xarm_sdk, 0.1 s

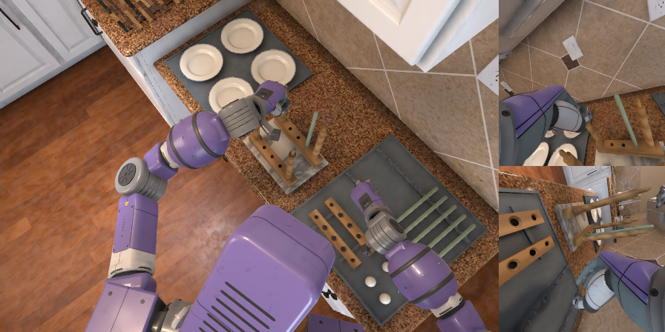R 509 -301 121, 47 -45 -76, 62 78 -8, 22, tips 15 28 124, 24 65 125, 6 65 126, -10 40 66. L 639 6 300, 18 -17 -97, -95 22 -21, 0, tips 35 -65 102, 20 -42 64, 6 -41 64, -10 -38 59. Base. Camera 192 -50 1118, 31 12 -94, 22 -98 -5
right.set_servo_cartesian([509.5, -301.4, 120.6, -174.0, 40.4, 145.7])
right.set_gripper_position(192)
right.move_thumb(14.8, 28.4, 124.2)
right.move_index(24.0, 65.1, 125.4)
right.move_middle(6.4, 65.1, 125.5)
right.move_ring(-9.8, 40.4, 66.0)
left.set_servo_cartesian([639.0, 6.3, 300.2, -167.7, -6.9, -104.4])
left.set_gripper_position(0)
left.move_thumb(34.6, -65.2, 101.8)
left.move_index(20.3, -42.3, 63.6)
left.move_middle(5.7, -40.5, 63.9)
left.move_ring(-10.0, -37.9, 58.6)
base.move(0.0, 0.0, 0.0)

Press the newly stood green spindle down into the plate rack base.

right.set_servo_cartesian([508.2, -342.8, 110.2, -173.0, 30.8, 144.5])
right.set_gripper_position(195)
right.move_thumb(14.9, 27.8, 124.2)
right.move_middle(6.4, 64.9, 125.5)
right.move_ring(-9.7, 40.4, 66.1)
left.set_servo_cartesian([640.6, -22.4, 300.5, -168.4, -4.7, -102.8])
left.move_thumb(34.2, -65.8, 101.3)
left.move_index(21.2, -42.2, 63.7)
left.move_middle(5.7, -40.6, 63.9)
left.move_ring(-9.9, -37.4, 59.2)
